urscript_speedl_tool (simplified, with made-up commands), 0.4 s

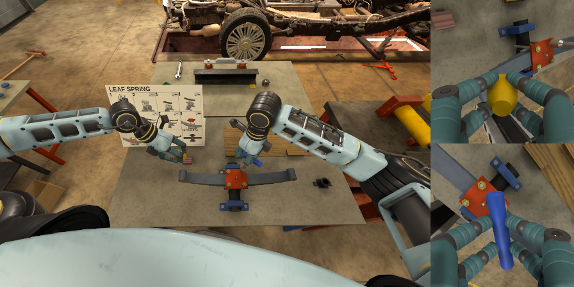R 115 496 267, 1 100 0, 68 -1 73, 11, tips 18 -17 131, 19 10 130, -19 16 131, -19 -11 129. L -126 507 273, 47 88 -4, 86 -47 -20, 7, tips 18 11 130, 19 -11 129, -19 -11 130, -19 11 129. Base. Head 12 57. Camera 774, 0 84 54, 100 0 0

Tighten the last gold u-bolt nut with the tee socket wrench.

right: speedl(in_tool([-0.003, 0.002, -0.005, 0.00, 0.00, 1.87]), a=5)
right: rq_move(254)
right: set_thumb([0.000, 0.000, 0.000])
right: set_index([0.000, 0.000, 0.000])
right: set_middle([0.000, 0.000, -0.003])
right: set_ring([0.000, 0.000, 0.000])
left: speedl(in_tool([0.000, 0.000, 0.000, 0.00, 0.00, 0.00]), a=5)
left: rq_move(255)
left: set_thumb([0.000, 0.000, 0.000])
left: set_index([0.000, 0.000, 0.000])
left: set_middle([0.000, 0.000, 0.000])
left: set_ring([0.000, 0.000, 0.000])
set_base([0.000, 0.000, 0.000])
set_head([0.00, 0.00])
